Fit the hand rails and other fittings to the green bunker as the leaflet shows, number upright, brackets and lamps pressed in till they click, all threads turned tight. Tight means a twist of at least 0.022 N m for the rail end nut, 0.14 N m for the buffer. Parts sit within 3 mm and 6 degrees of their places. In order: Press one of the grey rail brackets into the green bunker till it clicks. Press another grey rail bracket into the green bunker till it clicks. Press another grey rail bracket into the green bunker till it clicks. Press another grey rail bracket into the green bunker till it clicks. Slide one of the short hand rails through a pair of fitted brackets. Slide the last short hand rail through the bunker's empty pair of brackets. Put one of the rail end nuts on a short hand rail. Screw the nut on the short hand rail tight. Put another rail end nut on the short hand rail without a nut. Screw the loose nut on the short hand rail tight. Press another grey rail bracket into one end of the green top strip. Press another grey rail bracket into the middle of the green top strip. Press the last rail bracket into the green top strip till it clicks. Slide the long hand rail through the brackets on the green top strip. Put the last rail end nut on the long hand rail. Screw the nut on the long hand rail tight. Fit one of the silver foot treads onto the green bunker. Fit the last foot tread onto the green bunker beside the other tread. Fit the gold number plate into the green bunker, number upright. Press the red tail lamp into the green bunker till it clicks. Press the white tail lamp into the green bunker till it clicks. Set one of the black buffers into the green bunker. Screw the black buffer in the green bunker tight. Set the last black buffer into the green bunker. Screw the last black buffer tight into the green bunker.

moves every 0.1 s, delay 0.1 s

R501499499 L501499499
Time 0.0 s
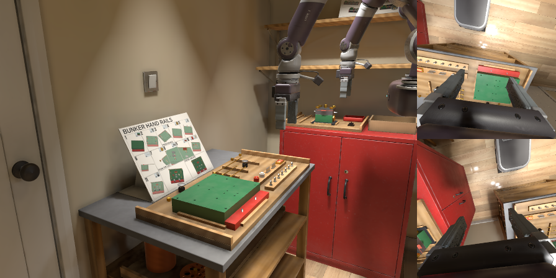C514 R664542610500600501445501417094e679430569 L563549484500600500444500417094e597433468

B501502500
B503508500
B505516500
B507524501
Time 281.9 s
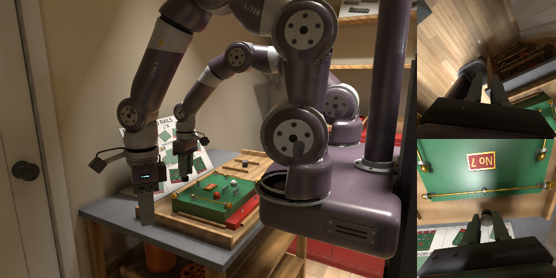C514 R478597510496600503454500411028e529493483 L467581396500600500472500596022e506467383

R525488452499499499500
R526492450499498498500
R527493450
R525495454498499499500
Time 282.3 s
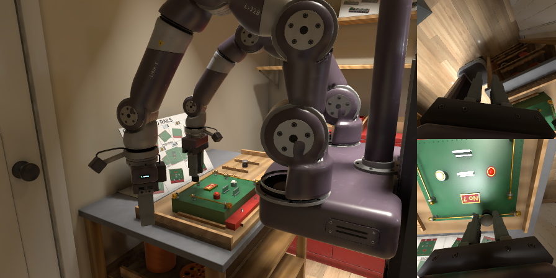C514 R490589489497600502456500410028e535481472 L467581396500600500472500596022e506467384

R521496461498499499500
R515497472
R510497483
R506499492
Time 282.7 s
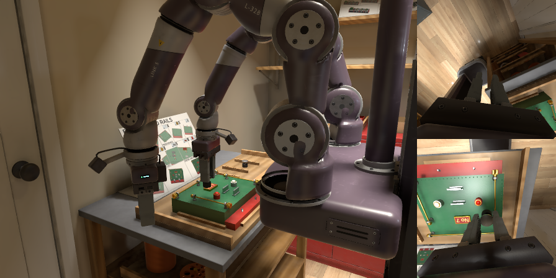C514 R499588472498600501458500409028e540475464 L467581396500600500472500596022e506467384

hold
hold
hold
B499500500
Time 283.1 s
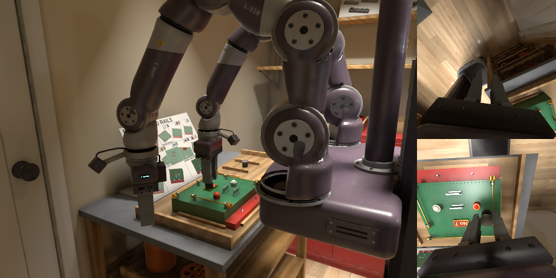C514 R500588470499600500458499409028e541474463 L467581396500600500472500596022e506467384

B491497500
B477491500
B464486500
B456483501
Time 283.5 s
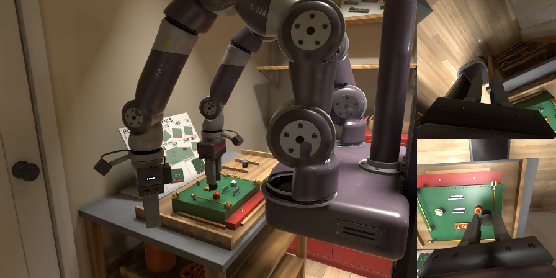C514 R505588469499600500457500409028e545474461 L472582395501600500472500596022e511467382

R505497499 B456483501
B463486500
B477492500
hold
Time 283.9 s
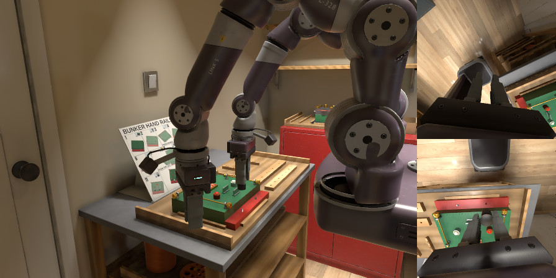C514 R526587464498600500458499409028e564474457 L493580390500600500471500596022e530467378

hold
R496501501500500499500
hold
hold
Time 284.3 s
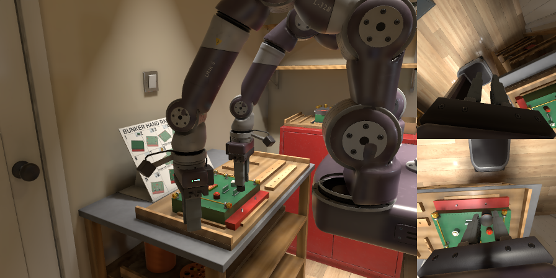C514 R524588465499600500458500409028e566474457 L491581391501600500471500596022e532467378

hold
hold
hold
hold
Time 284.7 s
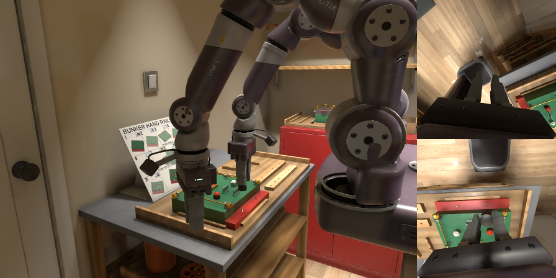C514 R525588464499600500458500409028e566474457 L492581390500600500471500596022e532467378

hold
R503511499500500501500
R504524499501500502500
R502531500
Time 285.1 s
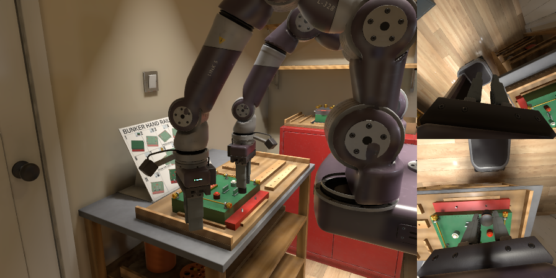C514 R526591464498600500458500409028e565475457 L492581390500600500471500596022e532467378

R502531500501500502500
R502520500501500502500
hold
hold
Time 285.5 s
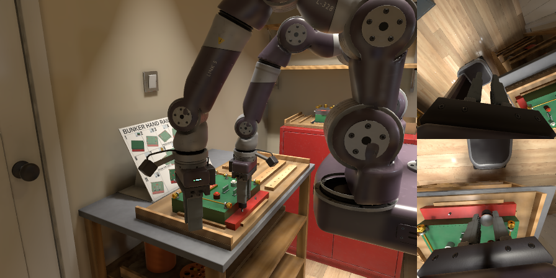C514 R526602464496600502458500409028e560483458 L492581390500600500471500596022e532467378

hold
R500501500
R500503501
R500503500500502500500
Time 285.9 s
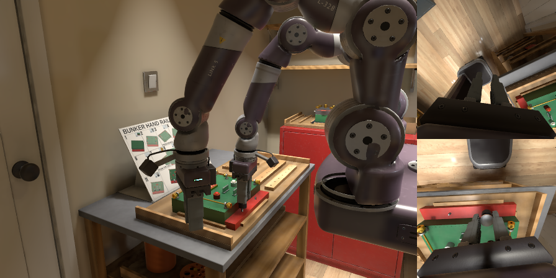C514 R526603464496600502458500409028e559483458 L492581390500600500471500596022e532467378

R501503500500504501500
R501503500500506501500
R501502500500508500500
R501502500500508500500
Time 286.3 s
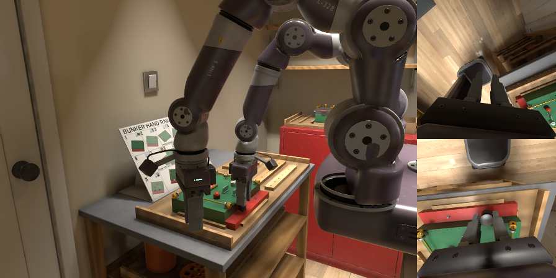C514 R525604465496600502451499413028e558485458 L492581390500600500471500596022e532467378

R501502499500508500500
R501502499500507500500
R501502500500506500500
hold
